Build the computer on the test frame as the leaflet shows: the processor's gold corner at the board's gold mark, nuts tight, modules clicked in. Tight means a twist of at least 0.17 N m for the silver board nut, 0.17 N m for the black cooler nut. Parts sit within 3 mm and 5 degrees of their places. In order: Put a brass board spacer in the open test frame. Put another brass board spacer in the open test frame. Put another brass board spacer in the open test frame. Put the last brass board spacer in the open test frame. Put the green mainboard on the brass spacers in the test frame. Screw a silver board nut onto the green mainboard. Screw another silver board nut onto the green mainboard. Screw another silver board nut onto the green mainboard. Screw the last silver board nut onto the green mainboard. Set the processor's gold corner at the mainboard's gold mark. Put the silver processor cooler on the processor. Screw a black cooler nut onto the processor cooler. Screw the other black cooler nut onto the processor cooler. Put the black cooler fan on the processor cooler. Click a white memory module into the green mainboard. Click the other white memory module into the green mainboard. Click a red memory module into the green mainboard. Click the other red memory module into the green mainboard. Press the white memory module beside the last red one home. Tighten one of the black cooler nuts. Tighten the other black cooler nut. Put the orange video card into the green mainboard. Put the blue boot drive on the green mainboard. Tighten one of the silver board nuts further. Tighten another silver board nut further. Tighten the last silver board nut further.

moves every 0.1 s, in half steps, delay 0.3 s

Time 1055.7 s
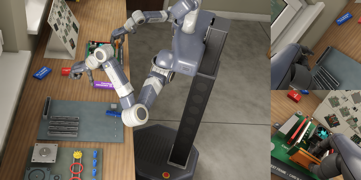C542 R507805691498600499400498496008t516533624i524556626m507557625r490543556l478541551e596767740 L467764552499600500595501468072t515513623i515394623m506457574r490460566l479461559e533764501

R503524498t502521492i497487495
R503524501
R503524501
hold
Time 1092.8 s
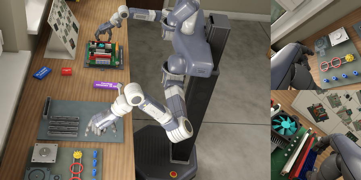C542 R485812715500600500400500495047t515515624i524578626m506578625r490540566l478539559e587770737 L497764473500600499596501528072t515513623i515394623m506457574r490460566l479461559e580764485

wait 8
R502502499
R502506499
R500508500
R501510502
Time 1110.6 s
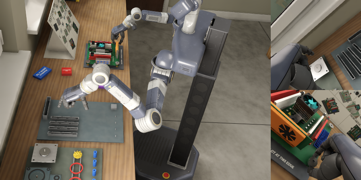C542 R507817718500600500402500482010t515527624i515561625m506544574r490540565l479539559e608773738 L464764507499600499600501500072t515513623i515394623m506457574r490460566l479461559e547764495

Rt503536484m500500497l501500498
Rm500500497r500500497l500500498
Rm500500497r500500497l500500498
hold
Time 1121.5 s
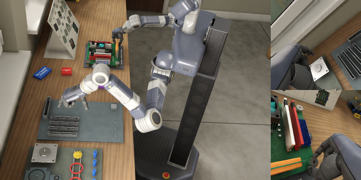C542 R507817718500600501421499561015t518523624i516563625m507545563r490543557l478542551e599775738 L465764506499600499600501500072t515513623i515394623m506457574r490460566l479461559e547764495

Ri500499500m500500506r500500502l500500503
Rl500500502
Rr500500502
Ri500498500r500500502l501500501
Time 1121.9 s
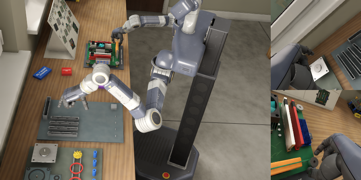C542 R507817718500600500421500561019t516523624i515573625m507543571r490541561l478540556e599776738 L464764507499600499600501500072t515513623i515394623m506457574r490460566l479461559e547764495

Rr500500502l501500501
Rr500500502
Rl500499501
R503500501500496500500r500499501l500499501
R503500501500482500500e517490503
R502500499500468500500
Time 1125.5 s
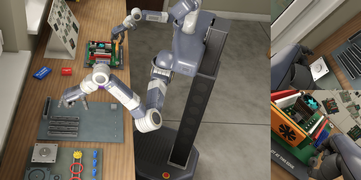C542 R507817718499600500402499482018t515524624i515569626m506543574r490540566l478539560e609771739 L465764506499600499600501500072t515513623i515394623m506457574r490460566l479461559e547764495

Ri499500501
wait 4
Ri500501500
Rt500502500i500496500
R503502501t499505500i500494500
hold
R506502501t500501500i501492499
Rt500499500i501492499
Ri501493500
Rt500504499i500495498
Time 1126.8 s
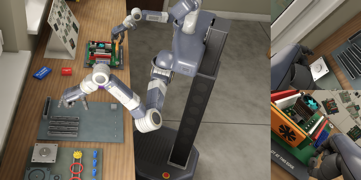C542 R507817718499600500402499482013t515526625i515565626m506543574r490540566l478539560e609771739 L465764506499600499600501500072t515513623i515394623m506457574r490460566l479461559e547764495

Rt502520494i503481492m500500498r500500498l501500498
Rt504533487i506469484m501500497r500500497
R503502501500506500500t504537483i507465480l501501497
R503500501500512500500t504536484m500500497r500500497
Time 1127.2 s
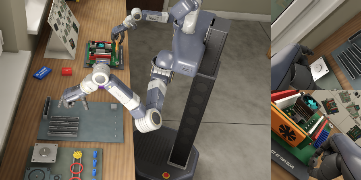C542 R507817718499600500402499482011t515527624i515561626m506543574r490540566l478539560e609771738 L464764506499600499600501500072t515513623i515394623m506457574r490460566l479461559e547764495

R503500501500516500500i507465481m500500497r500500497l501500497
R502500499500518500500m500500497l500500498e497488502
R503500501500518500500t506536484m500500497r500500497l500500498
R503500501502518499500m500500497l500500498
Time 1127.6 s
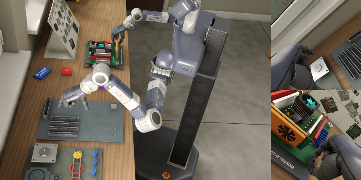C542 R507817718499600500401499488007t514529624i516560625m506544571r490540562l479540556e609771738 L465764507499600499600501500072t515513623i515394623m506457574r490460566l479461559e547764495

R503500501501512497500
Rt509536484i506466481m500500497r500501498l500501498
R502500503500502500500
hold
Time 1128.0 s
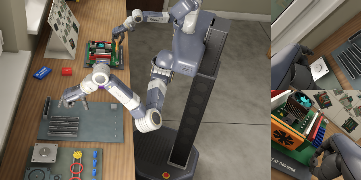C542 R507817718500600500400500501007t511529623i516560625m507544567r490540559l479540554e609770739 L465764506499600499600501500072t515513623i515394623m506457574r490460566l479461559e547764495

Rt510536483m500501498r500501499l500501499
hold
hold
Rt511536484r500501499l500501499
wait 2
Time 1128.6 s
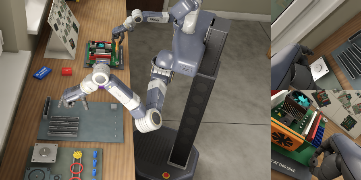C542 R507817718500600500400500502008t512529624i517560625m507545563r490542557l478542551e609770739 L465764506499600499600501500072t515513623i515394623m506457574r490460566l479461559e547764495

hold
R503502501500508500500
R503502501500516500500
R503502501500518500500
R503502501500518500500t513537483i506466482m500500499r499501499
R504500502500520500500
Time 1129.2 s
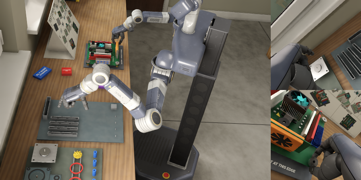C542 R507817718500600500400500508008t512529623i517560625m507545563r490542556l478542551e609770739 L465764506499600499600501500072t515513623i515394623m506457574r490460566l479461559e547764495

R504500502500518500500
R502502503500512500500
hold
Rt517537482i506467482
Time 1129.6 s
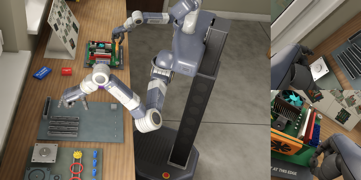C542 R507817718499600500402499520008t510530623i517560625m507545562r490543556l478542551e608771739 L464764506499600499600501500072t515513623i515394623m506457574r490460566l479461559e547764495

hold
hold
hold
hold
Rt518537482
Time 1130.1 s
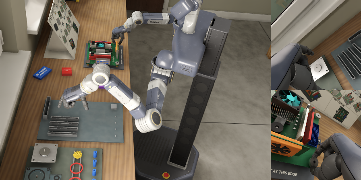C542 R507817718499600500402499522008t510529623i517559625m507545562r490543555l478542551e607771739 L465764506499600499600501500072t515513623i515394623m506457574r490460566l479461559e547764495

hold
hold
Rt518538482i506468483
hold
hold
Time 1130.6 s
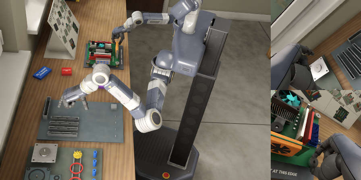C542 R507817718499600500402499522008t511529623i517559625m507545562r490543555l478542551e608771739 L465764506499600499600501500072t515513623i515394623m506457574r490460566l479461559e547764495

Rt519538481
hold
hold
hold
hold
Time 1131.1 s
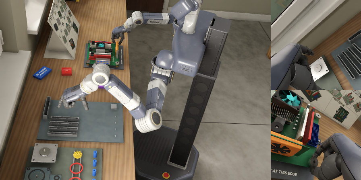C542 R507817718499600500402499522008t511529624i517560625m507545562r490543555l478542551e608771739 L465764506499600499600501500072t515513623i515394623m506457574r490460566l479461559e547764495

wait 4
Rt517537483i506469484
Rt510519494i502484494
Rt500499500i500500501
Rt500498500i500502500
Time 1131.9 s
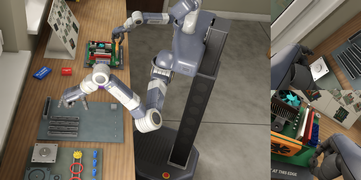C542 R507817718499600500402499522008t511529624i517560625m507545562r490543555l478542551e608771739 L465764506499600499600501500072t515513623i515394623m506457574r490460566l479461559e547764495

Rt501497500i500503500
Rt501497500i499504500
Rt502495500i499507500m500499503r500498502l501499502
Rt502497500i498508500m500499506r500499503l500499502
Rt503499501i498509500m500500507r500498507l501498505
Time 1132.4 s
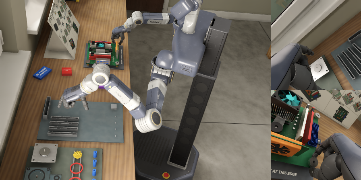C542 R507817718499600500403499523013t511525624i517562625m507545562r490543555l478542551e607771739 L465764506499600499600501500072t515513623i515394623m506457574r490460566l479461559e547764495

R502500499i498508500m500500506l501497504
Rt502502500m500500506l501498505
Rm500499504r500500502l500499504
Ri499502501m500500502r500500502
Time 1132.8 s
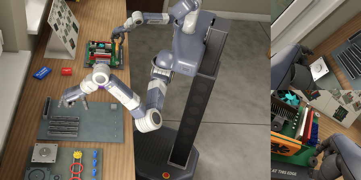C542 R507817718499600500403499523019t514523624i515570625m507544569r490541561l478540555e608771739 L465764507499600499600501500072t515513623i515394623m506457574r490460566l479461559e547764495

Ri499501501m500500502r500500502
Ri500500501r500500502l501500501
Ri500499500r500500502
Ri501498500
hold
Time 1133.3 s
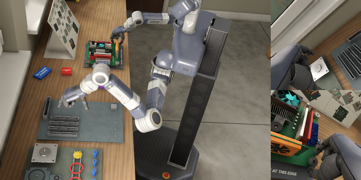C542 R507817718499600500403499523018t515525624i514572626m507543574r490540565l479539560e607771739 L465764507499600499600501500072t515513623i515394623m506457574r490460566l479461559e547764495

Ri501498500
R500492500499498498500t500496500i500502500e495488503
R494466499499490498500i500502500e490474507
R480446499500482500500e479464509
R451454499501474502500
R425472495501466502500
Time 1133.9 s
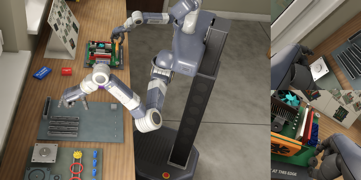C542 R507815718500600500402500521020t515523624i515572626m507543574r490540566l479539560e606768739 L465764507499600499600501500072t515513623i515394623m506457574r490460566l479461559e547764495

R413488496500464500500
R411496497500464500500
R411498497500464500500e410498484
R413500496501464502500e407500476
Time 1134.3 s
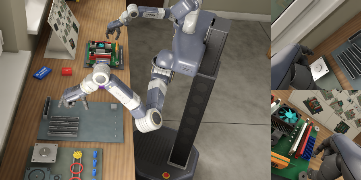C542 R494807717500600500400500499023t515521624i515574626m507543575r490540566l479539560e592765740 L465764507499600499600501500072t515513623i515394623m506457574r490460566l479461559e548764495

R411498497501464502500e405502465
R418506497501468502500e407504459
R444522499501474502500e432510464
R469532501501482502500e461516473
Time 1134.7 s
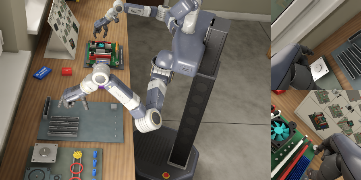C542 R473807716501600500404501472023t515521624i515574626m507543575r490540566l479539560e571765734 L464764507499600499600501500072t515513623i515394623m506457574r490460566l479461559e547764495

R489520502499492503500e482510488
hold
hold
hold
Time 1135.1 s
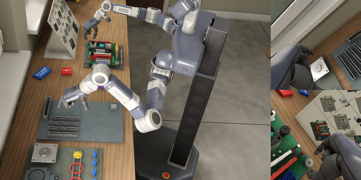C542 R462812716500600500411500455023t515521624i515574626m507543575r490540566l479539560e561767728 L464764506499600499600501500072t515513623i515394623m506457574r490460566l479461559e548764495

hold
hold
hold
hold
hold
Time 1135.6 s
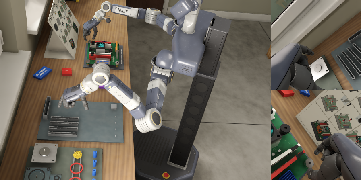C542 R462812716500600500411500455023t515521624i515574626m507543575r490540566l479539560e561767729 L465764507499600499600501500072t515513623i515394623m506457574r490460566l479461559e548764495

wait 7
Ri500498500
Rt500501500i500497499
Rt501512498i502487497m500500498r500500499l500500499
Rt500503501i500497500m499500500r501500500l500501500
Rt501509499i501491499m500500499r500500499l500500499
Rt502520494i503480494m500500497r500500497l500500498
Rt500498501i500503501m500500501r500500501l500500501
R503506501t499492502i498509502r500500501l500500501
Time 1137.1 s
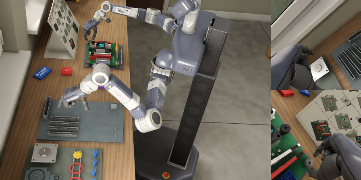C542 R462812716500600500411500455013t515527624i516566625m506543574r490540566l479539559e561767729 L464764507499600499600501500072t515513623i515394623m506457574r490460566l479461559e548764495

R503516501m500500502
R503522501
R503520501
R503514501i500501500
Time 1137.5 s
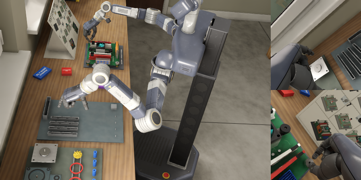C542 R462813716500600500411500455012t515528624i516566625m506543574r490540566l478539560e561768728 L465764506499600499600501500072t515513623i515394623m506457574r490460566l479461559e548764495

hold
hold
hold
hold
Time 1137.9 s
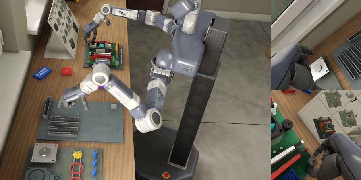C542 R462817716500600500411500455017t515524625i515569625m507543574r490540566l478539560e561769728 L465764506499600499600501500072t515513623i515394623m506457574r490460566l479461559e548764495

hold
Rt500501500
hold
hold
Rt500501499
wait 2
R502500499t500501500i500498500
R503498498t500503501i500495500
hold
Rt500504500i500495500
Rt500500499i500495500
Ri500495500
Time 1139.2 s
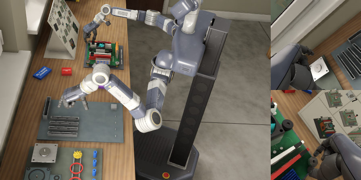C542 R462817715500600500411500455013t515526624i515566625m507543574r490540566l478539560e561769728 L465764506499600499600501500072t515513623i515394623m506457574r490460566l479461559e548764495

Rt501507498i501494498
Rt502523494i503481493m500500498r500500498l501500498
R503500501500508500500t504536486i506469484m500500497r500500497
R503498501500516500500t504539483i507466482m500500497l501500497
R502498499500518500500i507465481m500500497r500500497l501500497
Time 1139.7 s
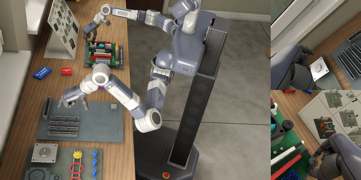C542 R462817715500600500411500455010t515527624i515561625m507543574r490540566l478539560e561769728 L464764506499600499600501500072t515513623i515394623m506457574r490460566l479461559e548764495

R502498499500518500500m500500497r500500497
R502498499500516500500m500500497l501500498
R500498500501516502500t506538482m500500497r500500497l500500498
hold
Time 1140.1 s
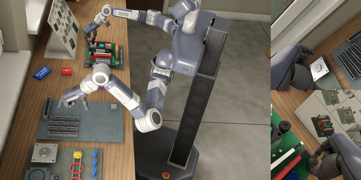C542 R462817716500600500406500466007t514530624i516561625m507544570r490540562l479539556e563769729 L465764507499600499600501500072t515513623i515394623m506457574r490460566l479461559e548764495

Rt508538482m500500497r500501497l500500498
R501500502
Rm500500497l500501498
hold
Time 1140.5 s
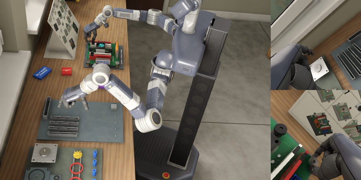C542 R462817715500600500403500474007t513530624i516560625m507544566r490540558l479539553e564769730 L465764507499600499600501500072t515513623i515394623m506457574r490460566l479461559e548764495

Rm500501498r499501499
hold
Rt509538482l500501499
Rr500501499
R501498502498502501500
R503498501500510500500
R502500499500516500500e501486504
R500500500500518500500
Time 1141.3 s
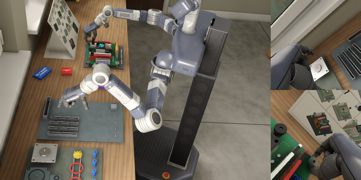C542 R462817716500600500403500475008t513530624i516560625m507545563r490542556l478541551e564769730 L465764507499600499600501500072t515513623i515394623m506457574r490460566l479461559e548764495

R501498502500518500500
R501498502500518500500t511538482i506467482r500501499l500501500
R501500502500518500500
hold
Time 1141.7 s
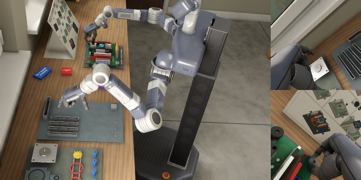C542 R462817715500600500401500487007t511530624i517560625m507545563r490542556l478541551e565766731 L465764506499600499600501500072t515513623i515394623m506457574r490460566l479461559e548764495

Rt514538482
hold
hold
Rt515538481
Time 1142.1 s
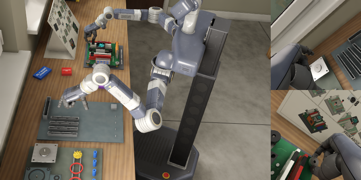C542 R462817715500600500400500495007t510530624i517560625m507545563r490543556l478542551e565766731 L465764506499600499600501500072t515513623i515394623m506457574r490460566l479461559e548764495

hold
hold
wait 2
Rt515538481
R501498502500504500500
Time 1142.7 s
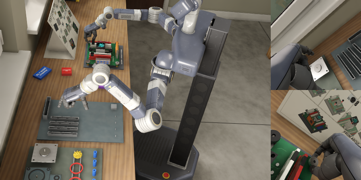C542 R462817716500600500400500494007t512530624i517560625m507545563r490543556l478542551e565766731 L465764506499600499600501500072t515513623i515394623m506457574r490460566l479461559e548764495

R501498502500510500500
R503500501500514500500
R502498499500514500500
R502498499500514500500
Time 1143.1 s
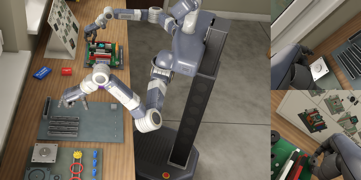C542 R462817716500600500400500498008t513530624i517560625m507545563r490543556l478542551e565765731 L464764507499600499600501500072t515513623i515394623m506457574r490460566l479461559e548764495

R502500499500514500500t515539481i506467483
R503500501498510501500
hold
R502500499500502500500
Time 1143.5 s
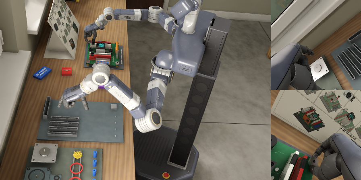C542 R462817716500600500400500508007t513530624i517560625m507545563r490543556l478542551e565765731 L465764507499600499600501500072t515513623i515394623m506457574r490460566l479461559e548764495

hold
hold
hold
Rt516539481
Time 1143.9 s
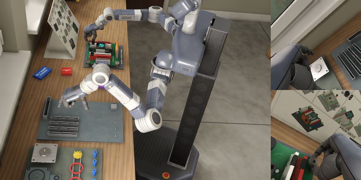C542 R462817716500600500400500509008t513530624i516560625m507545563r490543556l478542551e565765731 L465764507499600499600501500072t515513623i515394623m506457574r490460566l479461559e548764495

hold
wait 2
R501498502500510500500
R501498502500518500500
R502498499501520502500e494488499
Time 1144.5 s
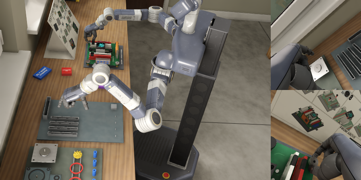C542 R462817716500600500400500509008t515530624i516560625m507545563r490543556l478542551e565765731 L465764507499600499600501500072t515513623i515394623m506457574r490460566l479461559e548764495

R502498499501520502500
R501498502500520500500
R501498502500520500500
hold
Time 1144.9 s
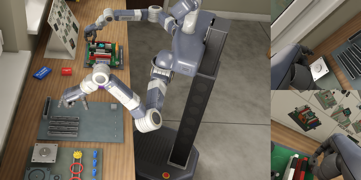C542 R462817716499600500402499520008t516530624i516560625m507545563r490543556l478542551e564763731 L465764507499600499600501500072t515513623i515394623m506457574r490460566l479461559e548764495

hold
hold
hold
hold
